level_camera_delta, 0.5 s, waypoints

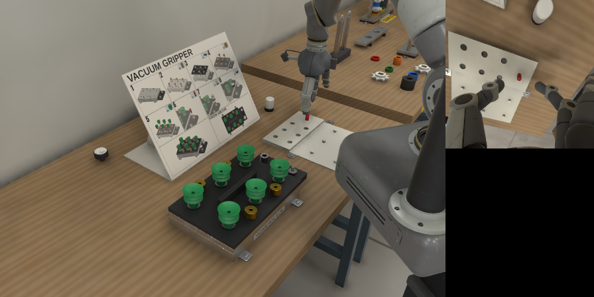R 277 631 1199, 0 100 0, 38 0 93, 62, tips 0 -44 176, 30 125 157, 0 42 178, -30 122 159. Base. Camera 1510, 0 56 83, 100 0 0

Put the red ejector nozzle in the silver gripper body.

R500517500500500500489t500506500i500500500m500494500r500503497 B500500500
